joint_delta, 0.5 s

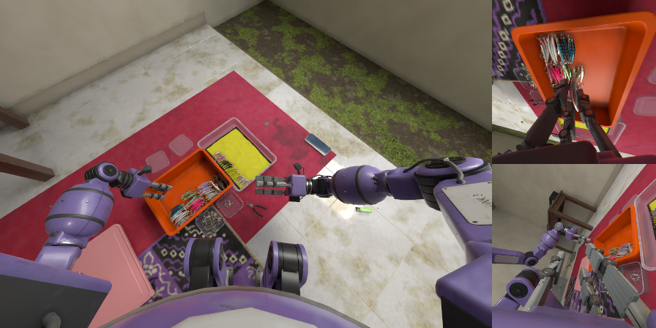R joints 79 57 -103 75 29 65 -91, 445 -48 295, 0 100 0, 17 0 -98, 36. L joints 27 38 17 83 61 -79 126, 422 393 180, 0 -39 -92, 61 73 -31, 12. Torso joints 54. Head 3 69. Camera 279 3 929, 37 2 -93, 5 -100 0

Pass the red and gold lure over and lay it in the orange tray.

L518474397476233629548496
